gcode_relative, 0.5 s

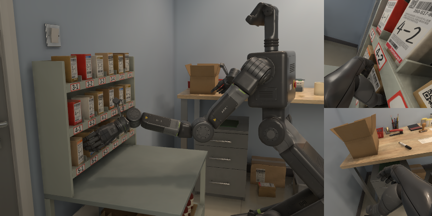R 449 -421 961, 77 0 -64, 0 -100 0, 75, tips 15 2 124, 21 92 125, 4 92 125, -13 92 122, -27 90 109. L 612 623 865, 82 32 -47, 36 -93 -1, 52, tips 16 -11 124, 21 -77 125, 5 -77 125, -12 -77 122, -27 -74 109. Base. Camera -278 1477 1237, 51 -84 -19, -86 -52 -1

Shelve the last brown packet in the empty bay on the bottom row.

T1 G91 G1 X0.0 Y0.0 Z0.0 A0.0 B0.0 C0.0 S75.5
T2 G91 G1 X0.3 Y0.1 Z0.8 A0.0 B0.0 C0.0 S62.0
T2 M100 (thumb) -0.4 19.2 0.8
T2 M100 (index) 0.4 -13.7 0.9
T2 M100 (middle) 0.0 -10.7 0.8
T2 M100 (ring) 0.5 -11.8 1.1
T2 M100 (little) 0.0 -10.2 0.0
